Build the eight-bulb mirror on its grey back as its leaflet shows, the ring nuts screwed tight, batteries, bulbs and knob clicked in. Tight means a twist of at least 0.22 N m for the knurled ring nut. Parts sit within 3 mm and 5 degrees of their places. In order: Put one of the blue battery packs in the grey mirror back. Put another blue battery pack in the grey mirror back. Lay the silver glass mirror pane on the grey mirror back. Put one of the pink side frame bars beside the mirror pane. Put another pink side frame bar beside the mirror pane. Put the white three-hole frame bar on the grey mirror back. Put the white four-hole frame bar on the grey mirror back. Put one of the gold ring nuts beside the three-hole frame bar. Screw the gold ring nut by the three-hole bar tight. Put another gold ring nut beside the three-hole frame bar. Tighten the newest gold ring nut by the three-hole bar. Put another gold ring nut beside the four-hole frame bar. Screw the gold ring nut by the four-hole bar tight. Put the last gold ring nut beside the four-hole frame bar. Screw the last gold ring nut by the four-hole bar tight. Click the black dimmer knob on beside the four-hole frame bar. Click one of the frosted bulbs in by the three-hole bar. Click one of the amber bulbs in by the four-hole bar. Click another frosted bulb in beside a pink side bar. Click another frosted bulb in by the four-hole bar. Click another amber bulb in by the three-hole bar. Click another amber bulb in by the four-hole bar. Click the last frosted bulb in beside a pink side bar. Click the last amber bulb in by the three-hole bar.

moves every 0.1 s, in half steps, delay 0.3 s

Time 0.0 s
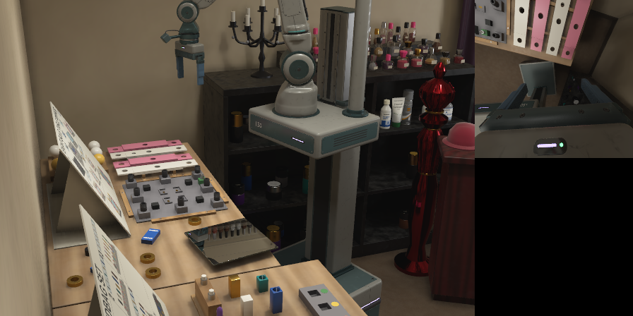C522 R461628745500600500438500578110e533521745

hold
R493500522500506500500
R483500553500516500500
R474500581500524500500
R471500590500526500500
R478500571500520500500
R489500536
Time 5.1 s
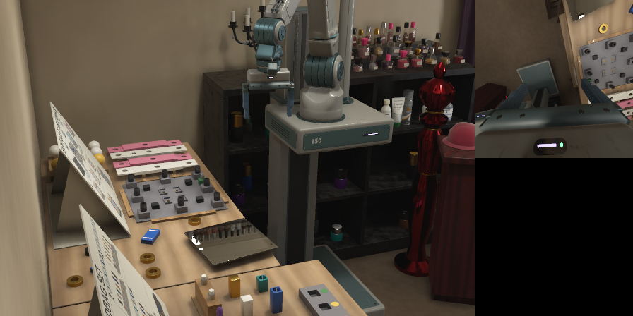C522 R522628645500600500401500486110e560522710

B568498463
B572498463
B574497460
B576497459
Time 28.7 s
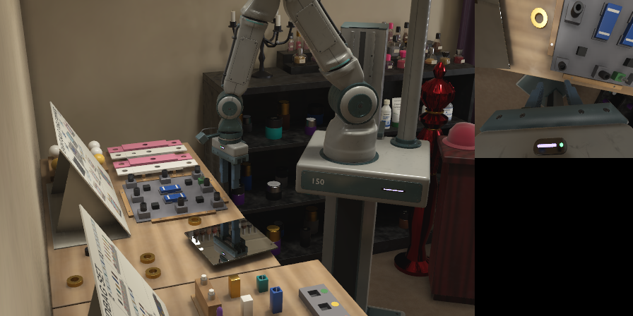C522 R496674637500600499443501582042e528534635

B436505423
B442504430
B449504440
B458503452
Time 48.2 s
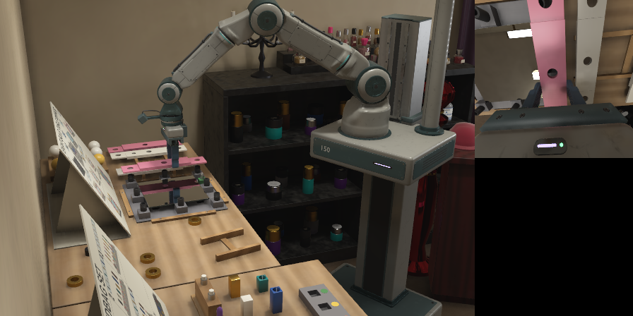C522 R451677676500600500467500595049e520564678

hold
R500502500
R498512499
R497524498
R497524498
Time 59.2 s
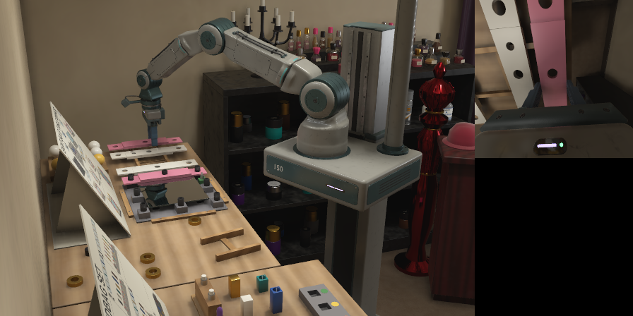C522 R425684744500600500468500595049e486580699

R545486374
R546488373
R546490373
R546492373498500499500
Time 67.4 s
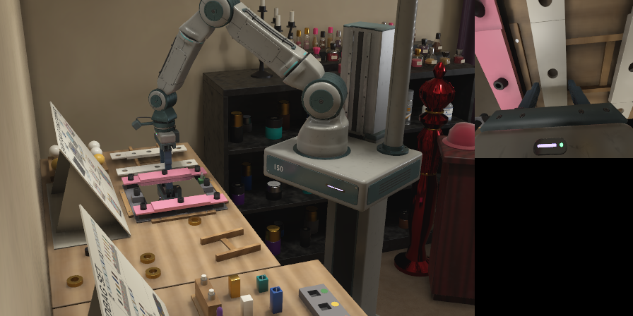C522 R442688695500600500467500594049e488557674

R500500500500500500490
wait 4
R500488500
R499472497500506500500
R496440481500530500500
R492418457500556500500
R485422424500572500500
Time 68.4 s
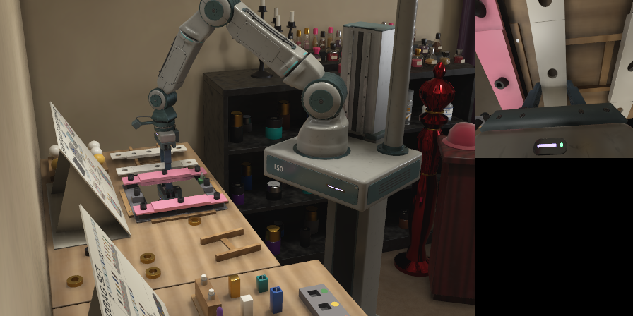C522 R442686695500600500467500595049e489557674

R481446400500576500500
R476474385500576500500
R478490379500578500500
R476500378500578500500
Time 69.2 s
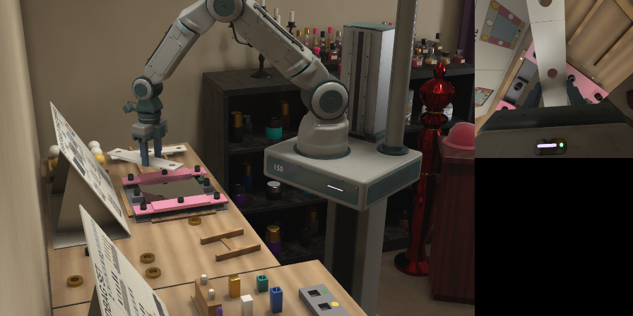C522 R436670661500600500557500582049e493548644

R485518417499556502500
R488512445500536500500
R495506471500520500500
R498500489
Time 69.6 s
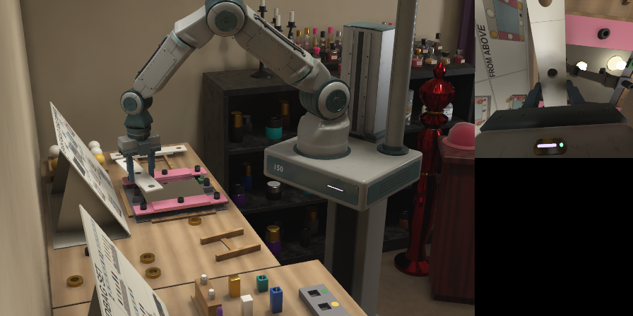C522 R432674638500600500589500545049e493554626

hold
hold
R500510500500500500500
R501528498
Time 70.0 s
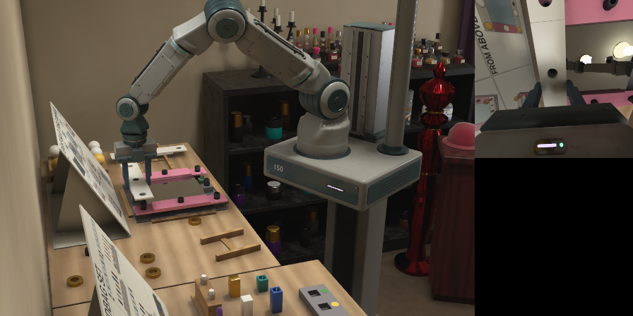C522 R431675633500600500594500533049e493557620

R501534498
R500526500
R499518502
R500520500
R500520500
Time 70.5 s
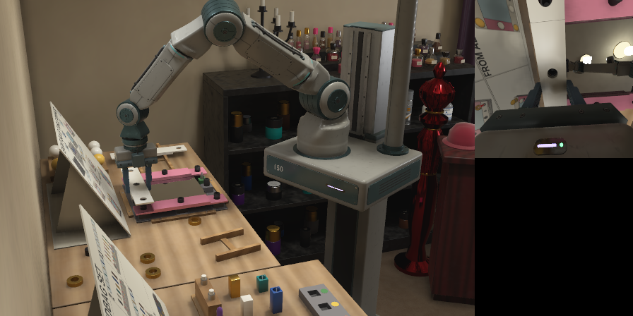C522 R431680632500600500594500533049e491559619

R500518500
R500512500
hold
hold
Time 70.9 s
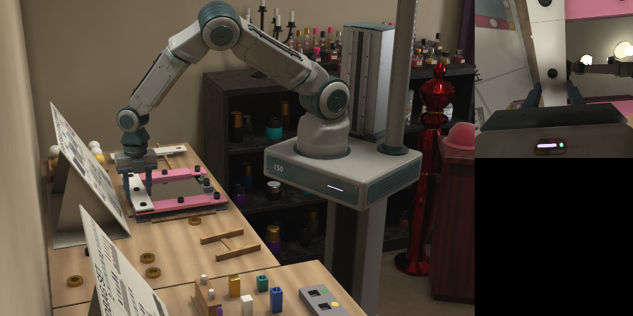C522 R431684632500600500594500533049e489561619

hold
R501504498502502501500
R501500498
hold
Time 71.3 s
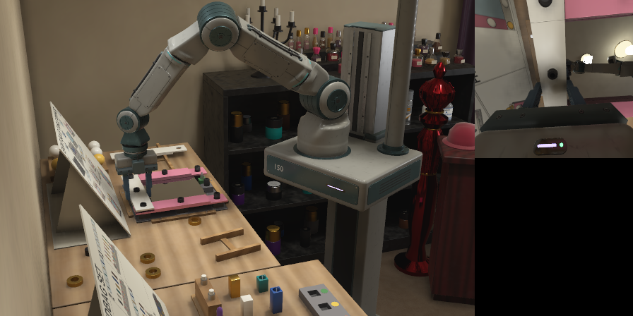C522 R431684632501600499594500533049e488562620

R501502498
R500504500
hold
R500508500
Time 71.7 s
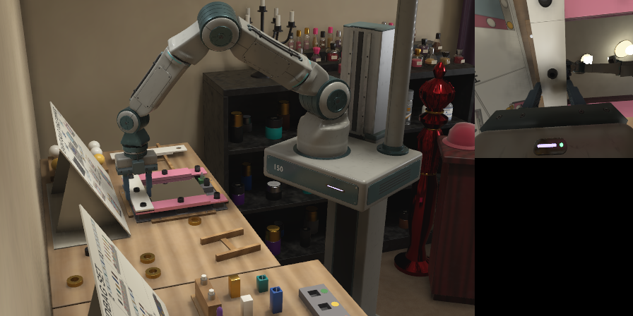C522 R431684632500600499595500532049e489562620

hold
R500510500
hold
hold
hold
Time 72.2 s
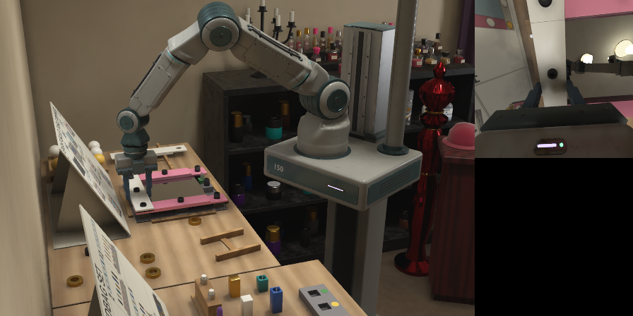C522 R431684632501600499595500532049e488562620

R500504500
R499500502
hold
R499502502
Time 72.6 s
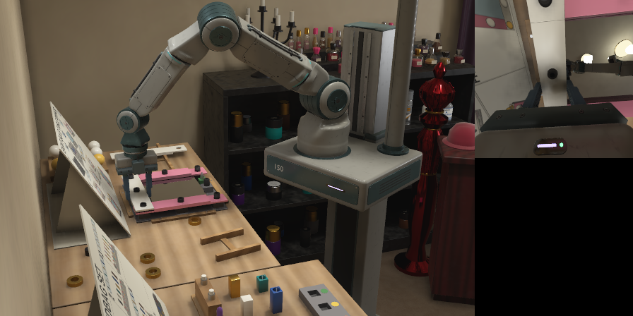C522 R431684632501600499595500532049e488562620

hold
R501504498
R501506498
R501508498
hold
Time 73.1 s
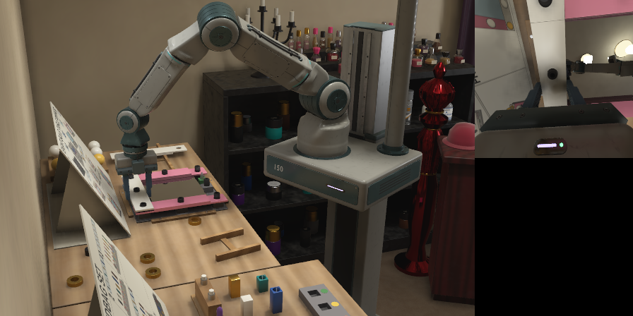C522 R431684632500600499595500532049e488562620

hold
R503504499
R503500499
hold
R500502500
R500504500
R500506500
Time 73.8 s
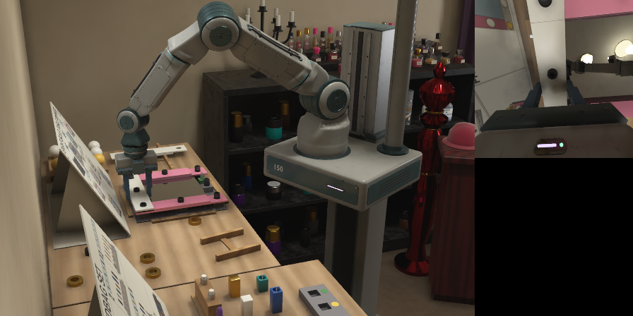C522 R431684632500600499595500532049e489561620

R500508500
R500510500
hold
hold
hold
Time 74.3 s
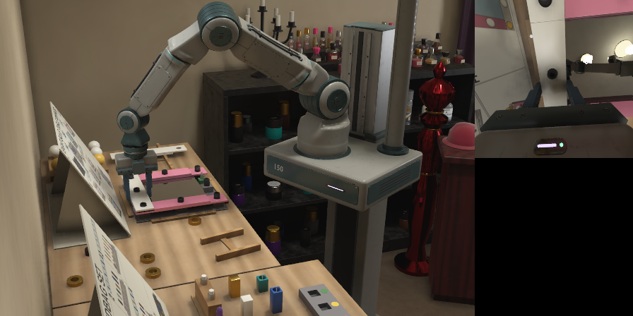C522 R431684632501600499595500533049e488562620

R500490500
R500472500
R500454500502500501500
R500452500503500499500
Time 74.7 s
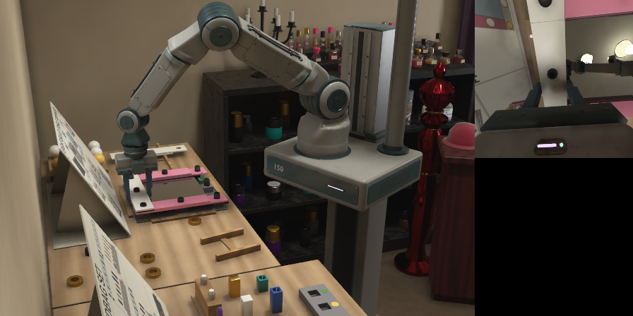C522 R431684632501600499595500533049e488562620

R499468502
hold
hold
hold
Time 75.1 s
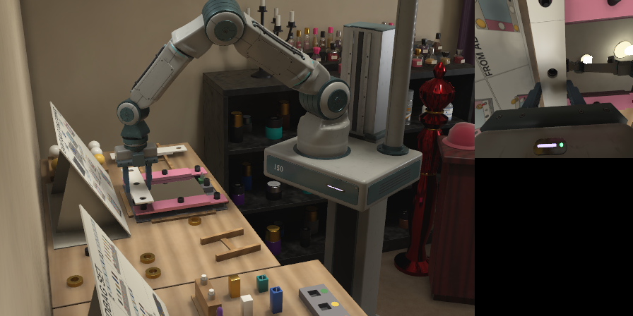C522 R431677632500600500595500533049e492558619

R500508500
R500524500
R502532501
R500524500499500502500
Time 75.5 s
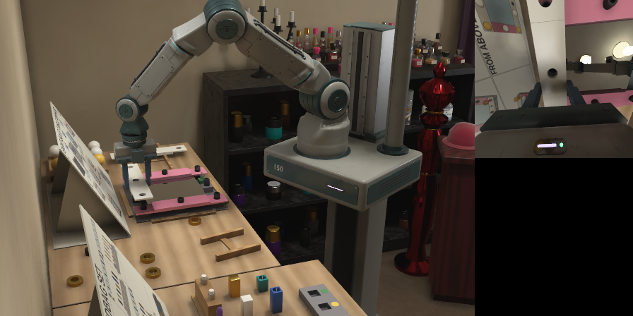C522 R431676633501600501595499532049e492557619

R500518500
R502518501
R502522501
R500518500
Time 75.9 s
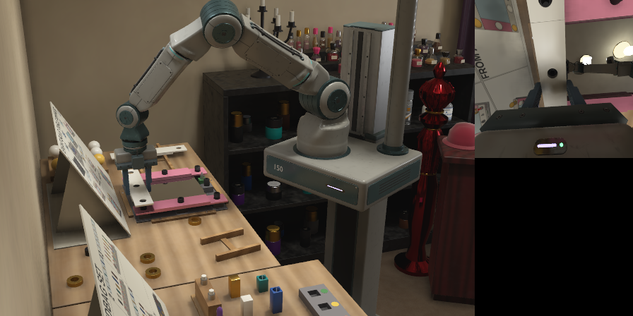C522 R431681632500600500595500533049e490560619

R500514500
hold
hold
R498508499
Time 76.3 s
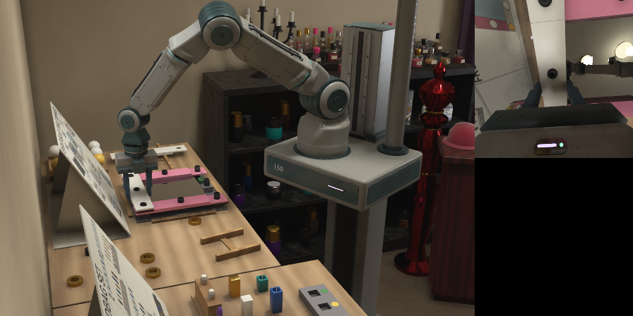C522 R431684633499600500595501533049e489561619

R499502497
hold
hold
R500502500
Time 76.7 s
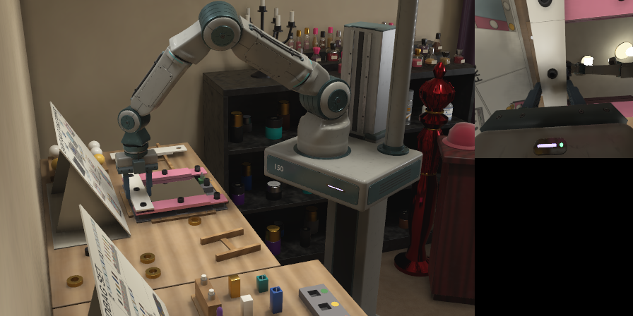C522 R431684633499600501595500533049e489561619

R500504500
R500508500
R500508500
R500506500
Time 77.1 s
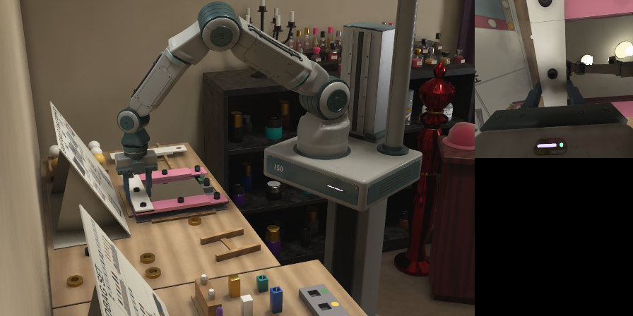C522 R431684632500600500595500532049e489562619

R500504500
hold
hold
R500500500
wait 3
R500500500500500500511
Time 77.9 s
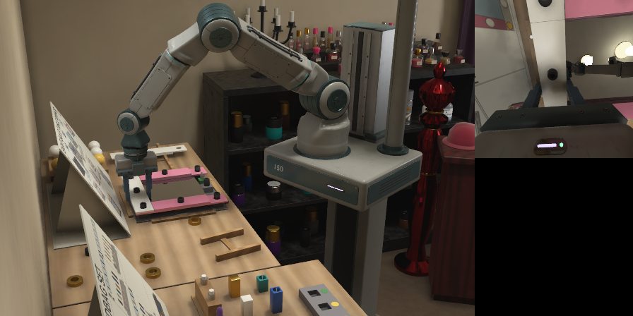C522 R430685632500600500595500532049e488562619

R500502500
R500504500
hold
hold
hold
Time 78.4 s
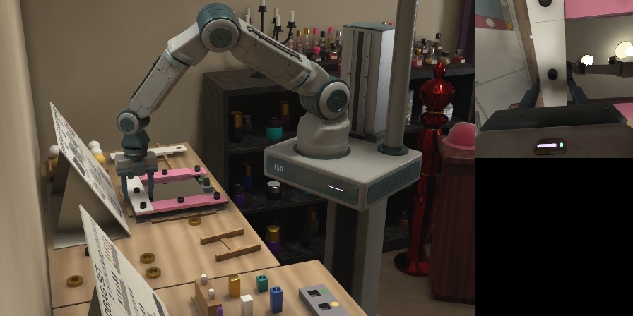C522 R430685633500600500595500532060e488562619

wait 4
R501480498
R500460504500498500500
R500446533500482500500
R501448569500462500500
R501458603501450498500
R500470619501444498500
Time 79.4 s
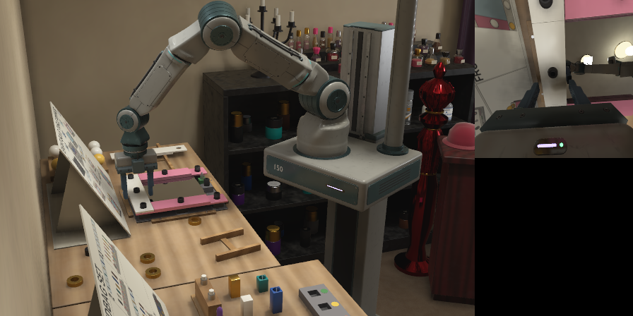C522 R431682632500600500594500533060e490560619

R502480627500442500500
R500486630500442500500
R501490631500442500500
R501492629501440498500
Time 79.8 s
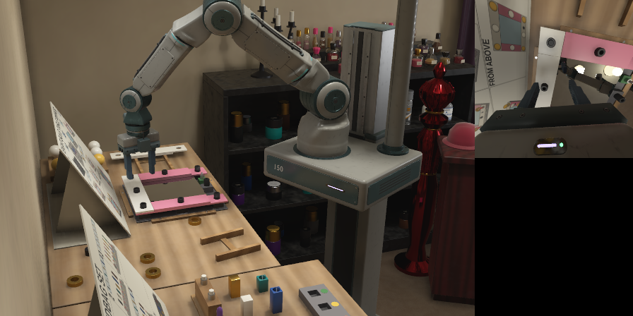C522 R431673650500600501580499560060e490554632

R501494629500440500500
R502494627500442500500
R503496628500442500500
R501498629501442498500
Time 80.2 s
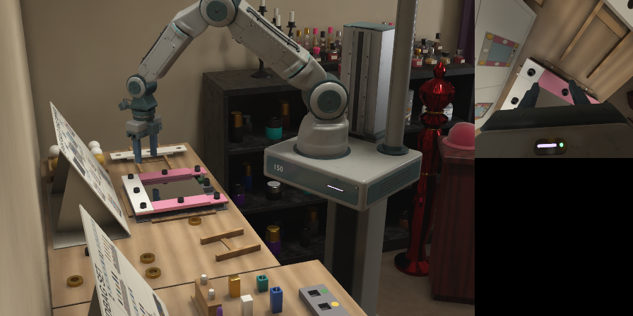C522 R431671676500600500549500587060e489552651

R501500629501440498500
R500500626500442500500
R503500618500446500500
R502500604502454501500
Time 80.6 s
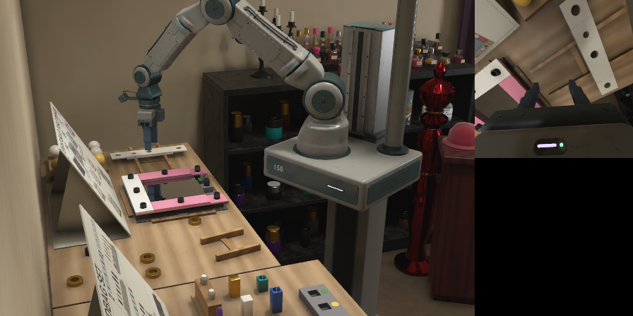C522 R431670702500600500510500599060e489555670

R501502562502470501500
R499502523
hold
R499498497
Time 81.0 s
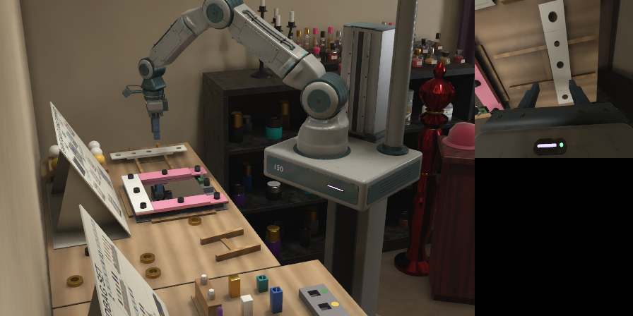C522 R431670726500600500473500596060e490561686

hold
R500518500
R497554501
R496582500
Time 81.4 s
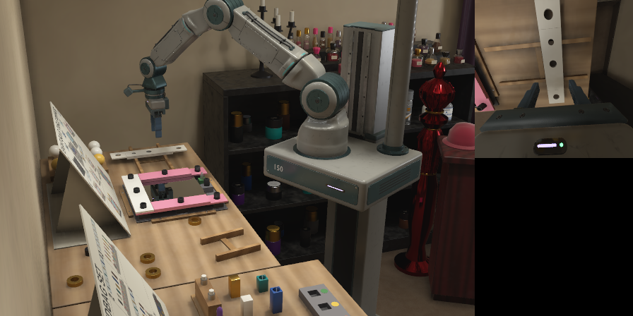C522 R431670729500600501468499595060e491562689

R496584500
R498562499
R501532498
hold
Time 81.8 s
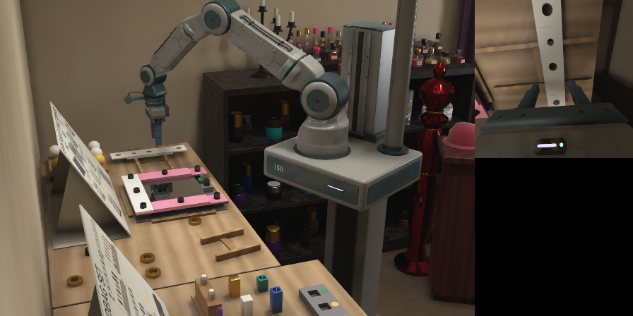C522 R430679729500600501468499595060e488567690

hold
R500498500500500500460
R500500500500500500460
R500500500500500500460
